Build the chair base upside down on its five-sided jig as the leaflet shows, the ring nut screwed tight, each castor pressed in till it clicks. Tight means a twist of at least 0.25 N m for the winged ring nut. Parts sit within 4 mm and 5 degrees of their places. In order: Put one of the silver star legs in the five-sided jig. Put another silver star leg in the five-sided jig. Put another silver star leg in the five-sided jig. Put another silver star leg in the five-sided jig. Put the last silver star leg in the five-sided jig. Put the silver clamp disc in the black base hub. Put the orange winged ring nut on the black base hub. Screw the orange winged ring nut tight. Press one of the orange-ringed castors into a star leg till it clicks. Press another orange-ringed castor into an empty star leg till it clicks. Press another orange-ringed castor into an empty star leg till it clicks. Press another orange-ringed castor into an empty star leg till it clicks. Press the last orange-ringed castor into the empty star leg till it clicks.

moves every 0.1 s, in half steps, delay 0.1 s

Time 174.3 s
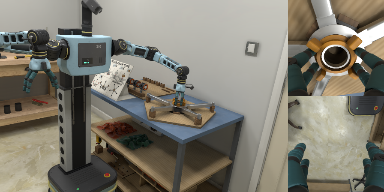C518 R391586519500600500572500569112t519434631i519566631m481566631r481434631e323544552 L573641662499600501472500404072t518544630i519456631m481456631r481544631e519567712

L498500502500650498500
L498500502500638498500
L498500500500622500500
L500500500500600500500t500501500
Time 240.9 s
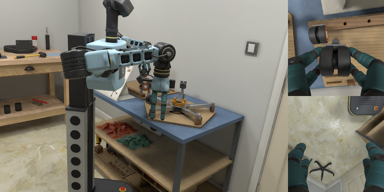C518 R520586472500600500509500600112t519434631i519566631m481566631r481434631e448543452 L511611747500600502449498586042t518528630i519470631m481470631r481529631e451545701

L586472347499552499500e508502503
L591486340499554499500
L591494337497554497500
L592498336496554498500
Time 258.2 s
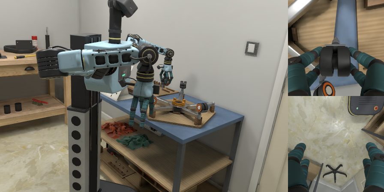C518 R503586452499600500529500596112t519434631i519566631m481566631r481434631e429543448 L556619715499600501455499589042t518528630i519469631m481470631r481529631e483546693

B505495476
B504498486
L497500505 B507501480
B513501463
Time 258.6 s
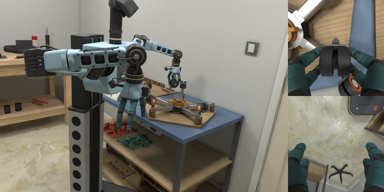C518 R495586447500600500536500593112t519434631i519566631m481566631r481434631e420543447 L567619705499600501461499592042t518528630i519469631m481470631r481529631e495546686

B518502447
B522501438
B523501437
B520501443
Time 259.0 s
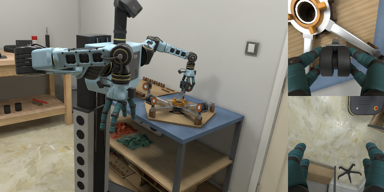C518 R484586440500600500550500587112t519434631i519566631m481566631r481434631e411544451 L595620684499600501476499597042t518528630i519469631m481470631r481529631e517546678

B515501456
L493496502500500500500 B509501474
hold
hold
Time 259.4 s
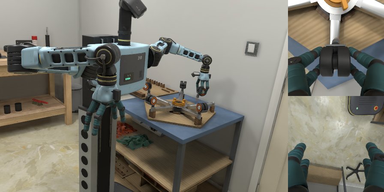C518 R475586435500600500559500581112t519434631i519566631m481566631r481434631e402543456 L612619666499600501487499599042t518528630i519469631m481470631r481529631e537546667

L498498501
hold
hold
hold
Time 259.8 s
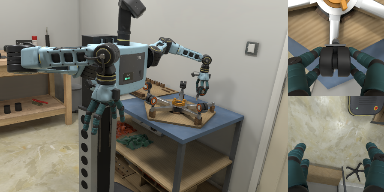C518 R475586436500600500559500581112t519434631i519566631m481566631r481434631e402544455 L611619667499600501487499599042t518528630i519469631m481470631r481529631e538546666

hold
hold
L506496500
L519494499501502498500
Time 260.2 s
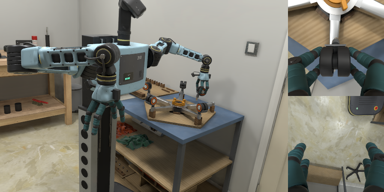C518 R475586436500600500559500581112t519434631i519566631m481566631r481434631e402544455 L611619667499600501487499599042t518528630i519469631m481470631r481529631e538546666

L544488500499504498500
L568482501499506496500
L591478501498508493500
L606476501498508493500
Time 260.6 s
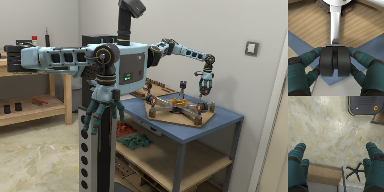C518 R475586436500600500559500581112t519434631i519566631m481566631r481434631e402544455 L619618667500600500489500599042t518528630i519469631m481470631r481529631e542547665

L605480503498508493500
L593486501500508494500
L570496501500506494500
L548502499
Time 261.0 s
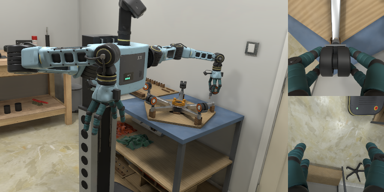C518 R475586436500600500559500581112t519434631i519566631m481566631r481434631e402543455 L635615668503600499493502600042t518528630i519469631m481470631r481529631e557553657

L525508499
L513508499
hold
hold
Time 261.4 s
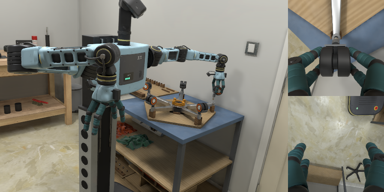C518 R475586436500600500559500581112t519434631i519566631m481566631r481434631e402543456 L640616668504600498494502600042t518528630i519469631m481470631r481529631e563556652

hold
hold
L496500501
L496502499
L496506499
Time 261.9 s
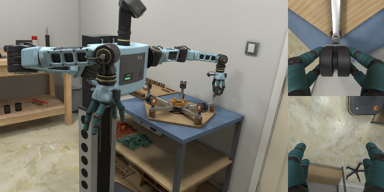C518 R475586436500600500559500581112t519434631i519566631m481566631r481434631e402543455 L640617668505600499494501600042t518528630i519469631m481470631r481529631e563556652

L496510499501502498500
L498516499
L498518499
L498520499500500500500
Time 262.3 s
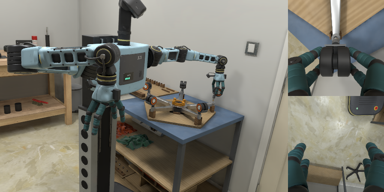C518 R475586436500600500559500581112t519434631i519566631m481566631r481434631e402543455 L640619668505600499495501600042t518528630i519469631m481470631r481529631e563556652

L496520501
L496516499
L496510501
hold
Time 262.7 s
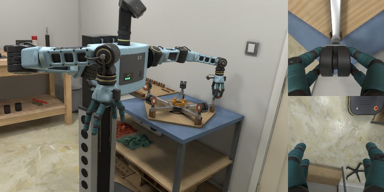C518 R475586436500600500559500581112t519434631i519566631m481566631r481434631e402543455 L640623668505600499495501600042t518528630i519469631m481470631r481529631e563557652

hold
L498498499
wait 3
L498500499
L496504499
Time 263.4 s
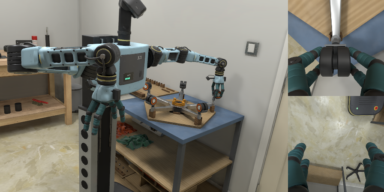C518 R475586436500600500559500581112t519434631i519566631m481566631r481434631e402543455 L640623668505600499495501600042t518528630i519469631m481470631r481529631e563557652

L496512499
L496516499
L498518501
L498516501
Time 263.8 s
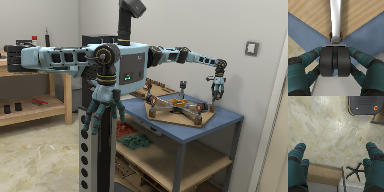C518 R475586436500600500559500581112t519434631i519566631m481566631r481434631e402543455 L640625668505600499495501600042t518528630i519469631m481470631r481529631e564557652

L498514499
Lt500472489r500458478
L498510499
hold
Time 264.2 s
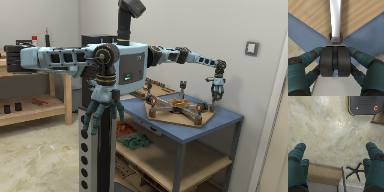C518 R474586435500600500559500581112t519434631i519566631m481566631r481434631e402543455 L640626668506600499495501600042t518528630i519470631m481470631r481529631e564558651

L498504499
L498500499
L498494499
L498490499
L498488499
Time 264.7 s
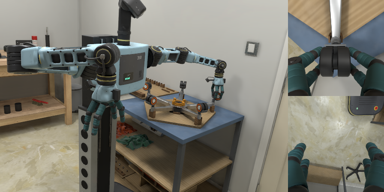C518 R475586436500600500559500581112t519434631i519566631m481566631r481434631e402544455 L640626668505600499495501600042t518528630i519469631m481470631r481528631e564558651

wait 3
Lt500475492i500539484m500539483r500462483
L498490499t500478493i500536486m500536485r500466485
L498492499t500489497i500519495m500519495r500482495
L498494499t500499500i500501500m500501500r500499500
Lt500502500i500498500m500498500r500502500
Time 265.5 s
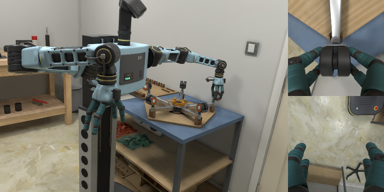C518 R475586436500600500559500581112t519434631i519566631m481566631r481434631e402543456 L640626668505600499495501600043t519528630i519469631m481470631r481529631e564558652

L498492499t500504500i500496500m500496500r500504500
L498484499t500510500i500490500m500490500r500510500
L496468499t500514500i500488500m500488500r500513500
L495450496500502500500t500510500i500493500m500492500r500509500
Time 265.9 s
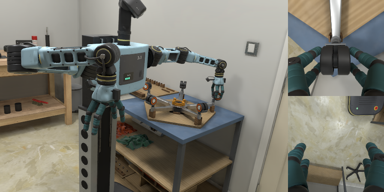C518 R475586436500600500559500581112t519434631i519566631m481566631r481434631e402543455 L640625668505600499495501600052t519533631i519465631m481466631r481533631e564557651

L493432490500504500500t500504500
L484424475500512500500r500501500
L474424453499522502500
L464434430499532502500t500504500i500496500m500496500r500504500
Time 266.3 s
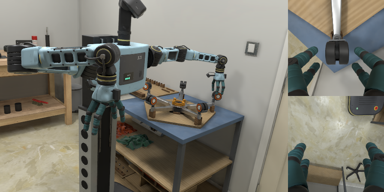C518 R475586436500600500559500581112t519434631i519566631m481566631r481434631e402543455 L640616666505600499497501600068t519542631i519458631m481458631r481542631e562555654

L456446413501538502500
L451456401501544502500t500509500i500491500m500491500r500509500
L446464398501546504500e469494522
L443466391501550504500t500506500i500493500m500493500r500507500
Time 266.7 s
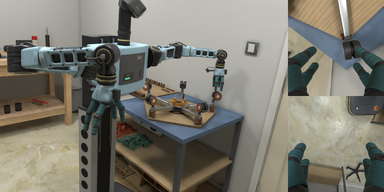C518 R475586436500600500559500581112t519434631i519566631m481566631r481434631e402544455 L634607654504600499516500599077t519547631i519454631m481454631r481546631e555551658

L440464381498554506500
L437462376501556504500
L436462374501556504500
L441466386501552504500
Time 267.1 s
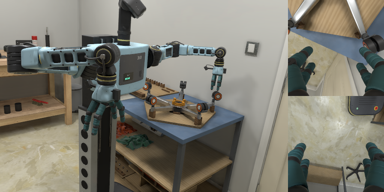C518 R475586436500600500559500581112t519434631i519566631m481566631r481434631e402544455 L625601636503600500543499590089t519552631i519448631m481448631r481552631e552551661

L448472402501544504500
L462478427499534504500
L473486449499524504500
L483492470
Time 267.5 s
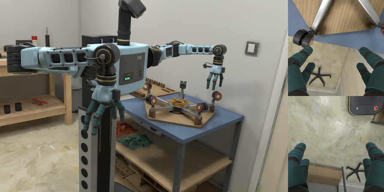C518 R475586435500600500559500581112t519434631i519566631m481566631r481434631e402544455 L617596619501600501564499577089t519553631i519447631m481447631r481553631e553551660

hold
L495498495
hold
L498498499
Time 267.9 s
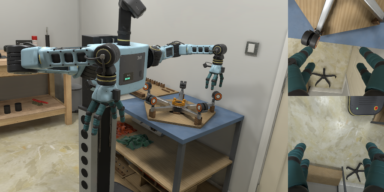C518 R475586436500600500559500581112t519434631i519566631m481566631r481434631e402544455 L616595616500600500569500573089t519553631i519447631m481447631r481553631e554551659

hold
hold
hold
hold
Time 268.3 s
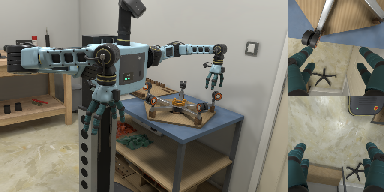C518 R475586435500600500559500581112t519434631i519566631m481566631r481434631e402544455 L616595615500600500569500573089t519553631i519447631m481447631r481553631e554551659

hold
hold
hold
hold
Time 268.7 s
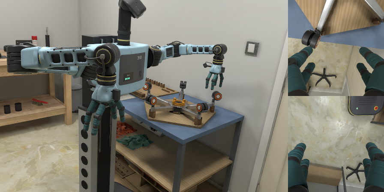C518 R475586436500600500559500581112t519434631i519566631m481566631r481434631e402544455 L616595615500600500569500573089t519553631i519447631m481447631r481553631e554551659

done
